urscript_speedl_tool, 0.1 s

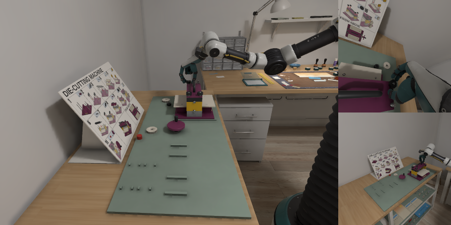R 88 315 1012, 1 100 0, -86 1 50, 31, tips 14 24 124, 24 70 125, 6 70 125, -10 40 66, -21 39 59. Base. Camera 455, -2 44 90, 100 4 0

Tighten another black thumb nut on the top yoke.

speedl(in_tool([0.000, -0.003, 0.004, -0.02, 0.00, -1.68]), a=5)
rq_move(174)
set_thumb([0.000, 0.000, 0.000])
set_index([0.000, 0.000, 0.000])
set_middle([0.000, 0.000, 0.000])
set_ring([0.000, 0.000, 0.000])
set_little([0.000, 0.000, 0.000])
set_base([0.000, 0.000, 0.00])
